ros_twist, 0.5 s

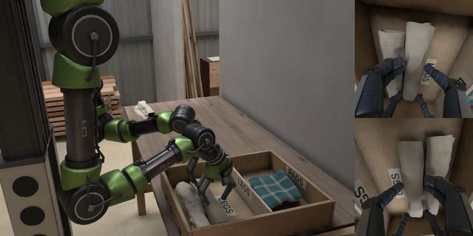R 412 -111 81, -5 10 -99, -100 -2 5, 43, tips 0 -30 145, 12 29 147, -12 29 147. L 412 2 81, -5 -11 -99, 100 1 -5, 43, tips 0 30 146, 12 -29 147, -12 -29 147. Base. Camera 95 -943 685, 22 91 -35, 97 -25 -4

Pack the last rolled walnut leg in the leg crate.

right_twist: {linear: {x: 0.000, y: -0.001, z: 0.008}, angular: {x: 0.00, y: 0.00, z: 0.00}}
right_gripper: {position: 0.062}
right_thumb: {thumb_x: 0.000, thumb_y: -0.022, thumb_z: 0.000}
right_index: {index_x: 0.000, index_y: 0.022, index_z: 0.000}
right_middle: {middle_x: 0.000, middle_y: 0.020, middle_z: 0.000}
left_twist: {linear: {x: -0.001, y: 0.002, z: 0.012}, angular: {x: 0.00, y: 0.00, z: 0.01}}
left_gripper: {position: 0.062}
left_thumb: {thumb_x: 0.000, thumb_y: 0.022, thumb_z: 0.000}
left_index: {index_x: 0.000, index_y: -0.023, index_z: -0.001}
left_middle: {middle_x: 0.000, middle_y: -0.022, middle_z: -0.001}
cmd_vel: {linear: {x: 0.000, y: 0.000}, angular: {z: 0.000}}
